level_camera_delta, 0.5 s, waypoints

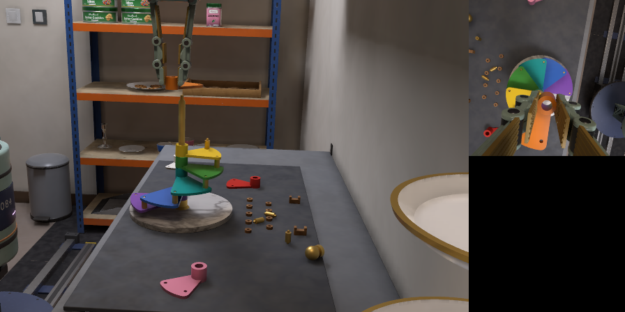R -136 153 1178, -1 100 -2, -100 -1 3, 27. Base. Camera 1293, 1 28 96, 100 -3 0

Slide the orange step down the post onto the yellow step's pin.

R519506533502502499473 B500500500
